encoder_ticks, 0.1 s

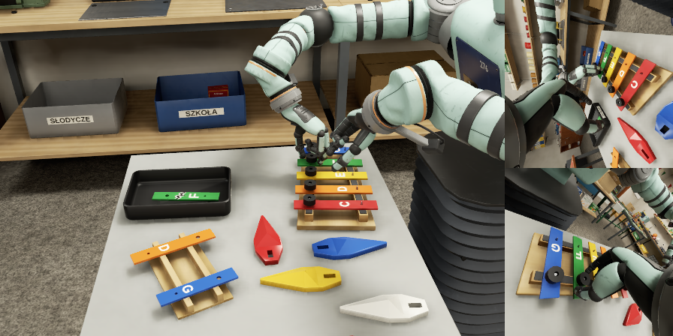R joints 98 36 -70 82 149 -93 -45, 483 25 847, -1 0 -100, -71 70 0, 18, tips 13 18 104, 13 61 105, 5 36 62. L joints 53 95 -22 131 119 -54 -37, 481 210 951, 57 -3 -82, 4 100 0, 23, tips 12 -15 104, 13 -64 105, 6 -37 62. Torso joints 130. Camera 669 954 1395, -6 -85 -52, -100 9 -4
3159,2452,1247,2979,3748,990,1539,18,13,18,104,13,61,105,5,36,62,2653,3129,1803,3533,3402,1433,1632,23,12,-15,104,13,-64,105,6,-37,62,130

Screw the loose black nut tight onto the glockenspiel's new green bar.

3166,2429,1247,2942,3791,918,1495,9,13,24,104,13,55,105,5,36,62,2655,3128,1802,3534,3401,1432,1635,23,13,-15,104,13,-64,105,6,-37,61,130
